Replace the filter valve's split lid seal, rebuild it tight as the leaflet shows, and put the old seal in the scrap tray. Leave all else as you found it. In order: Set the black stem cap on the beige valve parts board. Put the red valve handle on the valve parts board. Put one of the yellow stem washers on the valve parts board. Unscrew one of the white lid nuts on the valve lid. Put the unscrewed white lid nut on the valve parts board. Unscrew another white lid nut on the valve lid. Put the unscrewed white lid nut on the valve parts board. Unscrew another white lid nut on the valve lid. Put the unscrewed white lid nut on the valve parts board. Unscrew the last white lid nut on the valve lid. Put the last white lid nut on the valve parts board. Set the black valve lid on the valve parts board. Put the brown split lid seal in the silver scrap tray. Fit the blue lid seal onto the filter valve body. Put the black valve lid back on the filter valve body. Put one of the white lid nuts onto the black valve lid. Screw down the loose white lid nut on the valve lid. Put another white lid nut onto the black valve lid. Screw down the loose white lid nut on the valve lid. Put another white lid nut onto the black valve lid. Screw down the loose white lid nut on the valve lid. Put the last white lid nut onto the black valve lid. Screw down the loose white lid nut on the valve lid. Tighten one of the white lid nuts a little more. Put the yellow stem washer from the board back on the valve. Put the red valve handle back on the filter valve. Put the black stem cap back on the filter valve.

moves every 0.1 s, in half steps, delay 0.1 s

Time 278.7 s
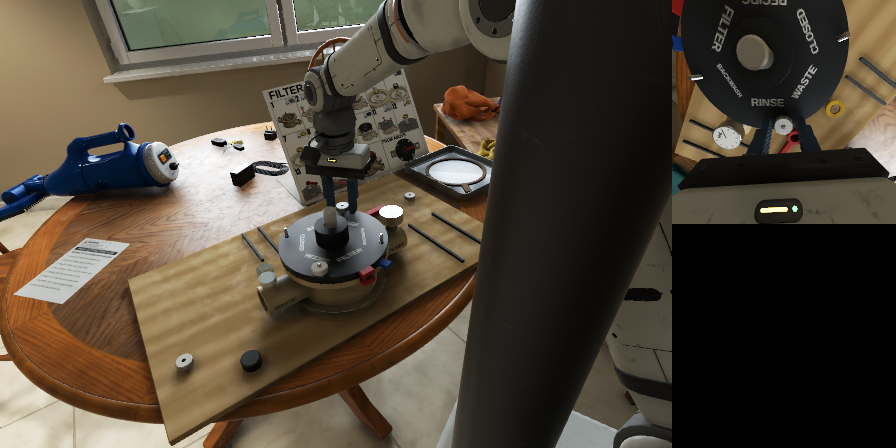C535 R492602406500600500400500504034e538509333

R500500500501398502500
R500500500501436502500
hold
hold
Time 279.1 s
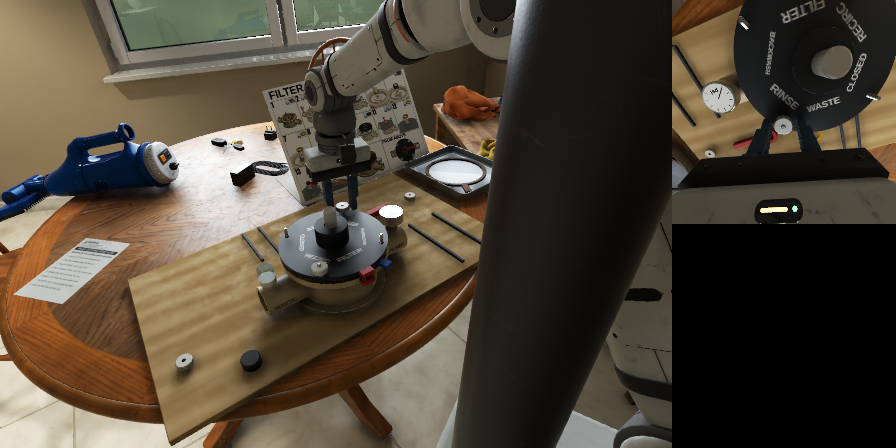C535 R492602406500600500406500466034e539509333

R500500500500500500479
hold
hold
hold
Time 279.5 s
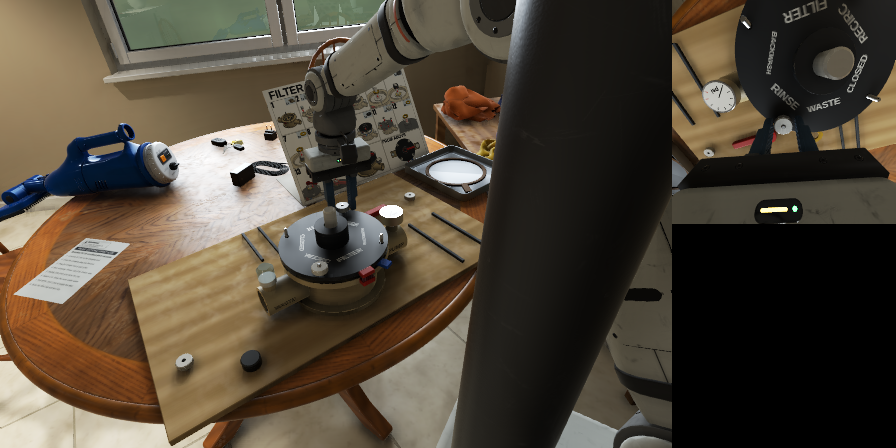C535 R492602406500600500406500466026e539509333

hold
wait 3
R499500498500548500500
R499500498500594500500
R499500498497610499500
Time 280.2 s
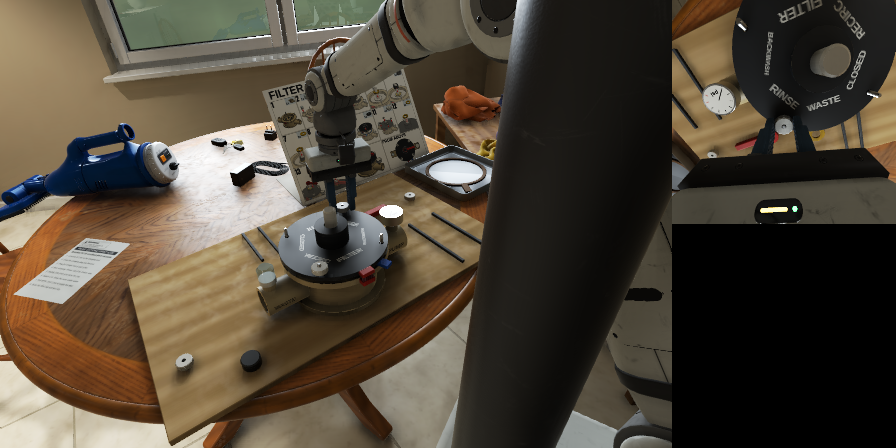C535 R492602406500600500400500499025e539509333

R499500498497610499500
R499500498500612500500
R499500498500612500500
R499500498497612499500
